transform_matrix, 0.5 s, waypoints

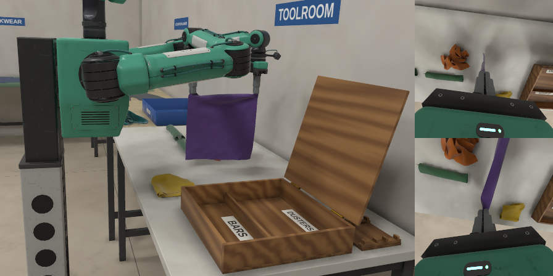R 431 177 1175, 1 1 -100, 38 -92 0, 2. L 698 161 1177, 0 0 -100, -4 -100 0, 2. Base. Camera 42 -1367 1378, 28 93 -24, 96 -28 4
right matrix: 0.925 0.381 0.009 0.431 0.381 -0.925 0.006 0.177 0.010 -0.002 -1.000 1.175; gripper: 0.002
left matrix: 0.999 -0.039 0.005 0.698 -0.039 -0.999 -0.003 0.161 0.005 0.002 -1.000 1.177; gripper: 0.002
base: 0.000 0.000 0.000

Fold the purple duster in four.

right matrix: 0.924 0.381 0.008 0.430 0.381 -0.924 0.006 0.177 0.010 -0.002 -1.000 1.175
left matrix: 0.999 -0.038 0.005 0.698 -0.038 -0.999 -0.002 0.161 0.005 0.002 -1.000 1.177; gripper: 0.000
